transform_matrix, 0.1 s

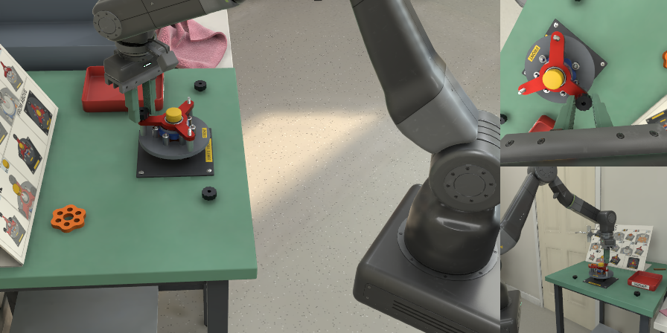R 619 96 939, 0 0 -100, 19 98 0, 25. Base. Camera -81 912 1705, 38 -66 -64, -85 -52 3
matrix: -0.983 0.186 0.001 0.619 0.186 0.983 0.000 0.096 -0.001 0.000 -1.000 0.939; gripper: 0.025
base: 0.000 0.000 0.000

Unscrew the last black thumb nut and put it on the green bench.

matrix: -0.954 0.299 0.000 0.618 0.299 0.954 -0.001 0.096 0.000 -0.001 -1.000 0.939; gripper: 0.040
